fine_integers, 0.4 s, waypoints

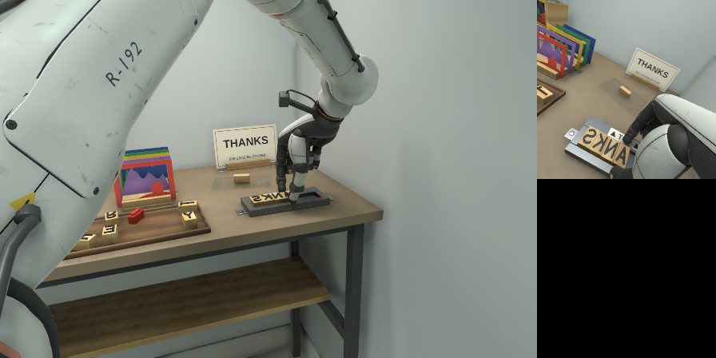R 728 -227 838, -6 20 -98, 96 29 0, 27, tips 22 32 176, 21 98 178, 9 62 92, -14 59 82, -32 58 75. Camera -68 -178 1125, 95 -1 -31, -2 -100 -4
72779,-22669,83819,-17632,-23866,-1806,2696,2155,3219,17617,2116,9845,17768,947,6245,9217,-1424,5897,8185,-3160,5847,7461

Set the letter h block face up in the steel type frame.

71830,-20544,86284,-17401,-25091,-781,2988,2134,3063,17616,2117,10104,17766,848,6198,10350,-1424,5697,8985,-3078,5733,8066
